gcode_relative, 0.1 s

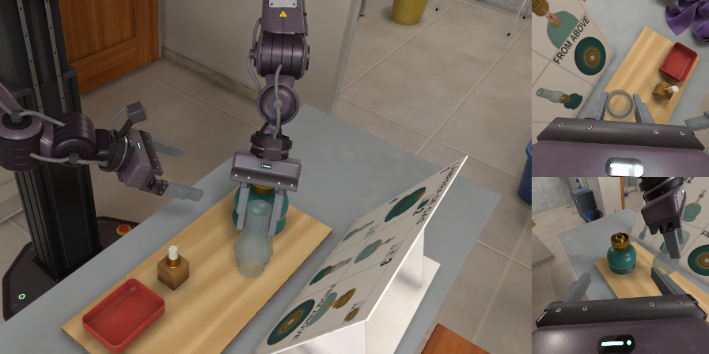R 435 -42 169, 43 75 -50, 87 -50 0, 110. L 599 -37 149, 25 -43 -87, -87 -50 0, 44. Base. Camera 940 -553 784, -42 64 -65, 78 62 11

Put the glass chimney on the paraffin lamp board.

T2 G91 G1 X-0.2 Y-0.3 Z-3.9 A0.0 B0.0 C0.0 S34.9
